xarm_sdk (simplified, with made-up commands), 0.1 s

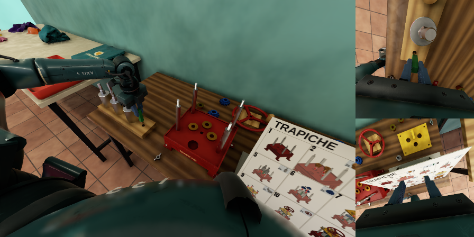R 333 -343 344, 23 -9 -97, -34 -94 0, 50. L 438 331 123, 1 -1 -100, 97 -26 1, 16. Base. Head 19 47. Camera 104 27 535, 64 23 -74, 33 -94 0
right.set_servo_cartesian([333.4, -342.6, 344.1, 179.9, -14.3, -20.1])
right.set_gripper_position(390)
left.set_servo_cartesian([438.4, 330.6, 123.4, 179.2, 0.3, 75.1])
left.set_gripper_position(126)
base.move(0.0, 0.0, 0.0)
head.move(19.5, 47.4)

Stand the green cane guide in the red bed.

right.set_servo_cartesian([333.4, -342.6, 344.0, 179.9, -14.3, -20.1])
left.set_servo_cartesian([437.8, 330.4, 171.3, 179.3, 0.4, 75.1])
left.set_gripper_position(0)
